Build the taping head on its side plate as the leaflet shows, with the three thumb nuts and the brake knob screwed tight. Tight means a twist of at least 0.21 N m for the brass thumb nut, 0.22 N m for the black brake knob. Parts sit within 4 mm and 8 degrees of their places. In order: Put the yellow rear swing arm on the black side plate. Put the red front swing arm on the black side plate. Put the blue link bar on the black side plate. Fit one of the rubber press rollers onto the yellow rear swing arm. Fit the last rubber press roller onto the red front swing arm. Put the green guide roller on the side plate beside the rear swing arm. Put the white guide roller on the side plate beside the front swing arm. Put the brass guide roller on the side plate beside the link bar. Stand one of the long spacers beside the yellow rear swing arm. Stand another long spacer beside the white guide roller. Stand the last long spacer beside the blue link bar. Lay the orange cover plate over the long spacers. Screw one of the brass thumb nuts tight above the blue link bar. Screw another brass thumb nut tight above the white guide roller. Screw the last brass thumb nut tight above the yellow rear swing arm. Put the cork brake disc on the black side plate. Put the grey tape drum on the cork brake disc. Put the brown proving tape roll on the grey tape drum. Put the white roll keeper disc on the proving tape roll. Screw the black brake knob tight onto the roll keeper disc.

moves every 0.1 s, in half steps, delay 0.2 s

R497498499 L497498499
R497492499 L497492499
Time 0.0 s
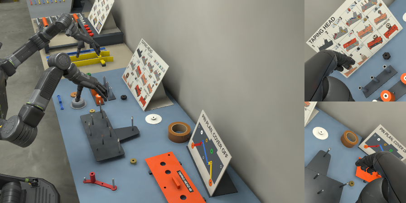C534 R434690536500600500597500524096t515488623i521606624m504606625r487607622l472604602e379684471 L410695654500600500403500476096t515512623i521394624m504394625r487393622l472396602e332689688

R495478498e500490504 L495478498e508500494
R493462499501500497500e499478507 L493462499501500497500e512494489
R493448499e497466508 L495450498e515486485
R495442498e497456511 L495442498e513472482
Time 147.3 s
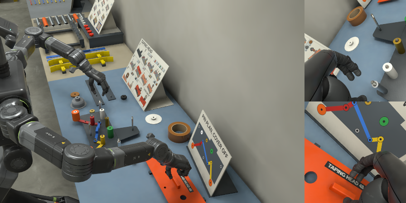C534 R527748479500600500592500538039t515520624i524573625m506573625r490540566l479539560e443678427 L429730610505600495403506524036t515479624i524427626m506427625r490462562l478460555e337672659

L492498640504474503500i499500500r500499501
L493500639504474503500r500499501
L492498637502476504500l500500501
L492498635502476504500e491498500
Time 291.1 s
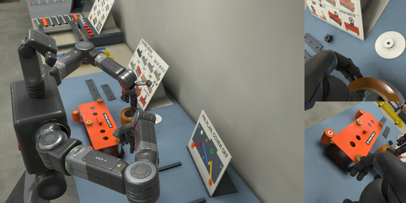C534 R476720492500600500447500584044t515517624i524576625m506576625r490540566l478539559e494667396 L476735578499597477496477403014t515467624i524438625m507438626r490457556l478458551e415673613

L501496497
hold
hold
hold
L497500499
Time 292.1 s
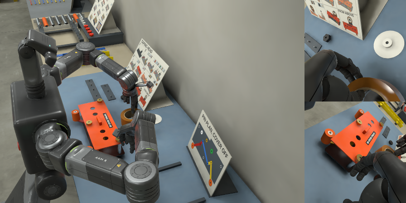C534 R476720492500600500447500584044t515517624i524576625m506576625r490540566l478539559e494667396 L477736578498597477496477403014t515467624i524438625m507438626r490457556l478458551e416673613

L497508499
L497506499
L498504501
L497504499
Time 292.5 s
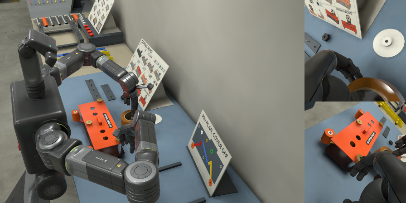C534 R476720492500600500446500584044t515517624i524576625m506576625r490540566l478539559e494667396 L477738578497597478496478403014t515467624i524438625m507438626r490457556l478458551e417674612

L497506499
L497508499
L499508498
L499508498
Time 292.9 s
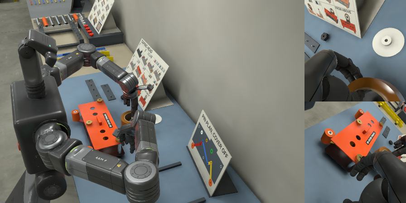C534 R476720492500600500447500585044t515517624i524576625m506576625r490540566l478539559e494667396 L477740578497597478496478403014t515467624i524438625m507438626r490457556l478458551e417675612

L497508499
L497510499
L497510499t504472488m499514493
L497510499
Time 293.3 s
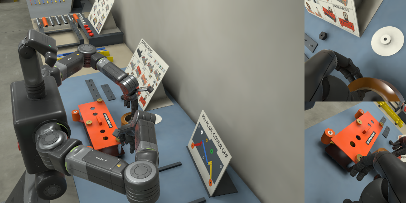C534 R476720492500600500447500584044t515517624i524576625m506576625r490540566l478539559e494667396 L477743578497597478496478403014t515467624i524438625m507438626r490457556l478458551e417676612

L497508499
L499508498
L500508500
L498508501
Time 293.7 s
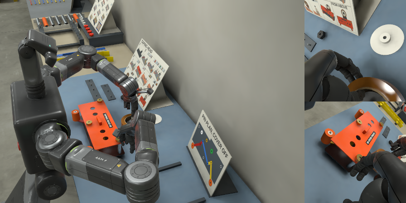C534 R476720492500600500447500584044t515517624i524576625m506576625r490540566l478539559e494667396 L477745578497597478496478403014t515467624i524438625m507438625r490457556l478458551e417678612

L497502499
hold
L497496499
hold
